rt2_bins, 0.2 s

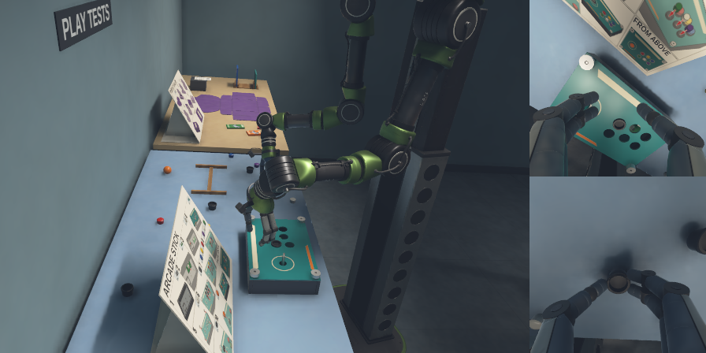R 326 -301 28, -1 0 -100, -9 -100 0, 26, tips 0 -22 145, 12 21 146, -12 20 147. L 541 220 143, 0 0 -100, 35 -94 0, 52, tips 0 35 145, 12 -34 147, -12 -34 147. Base. Camera 877 1112 820, -32 -83 -46, -95 32 8

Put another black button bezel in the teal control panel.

0 129 131 139 128 128 128 233 128 128 128 128 128 128 128 128 128 128 128 128 128 128 128 149 128 128 128 128 128 128 128 128 128 128 128 128
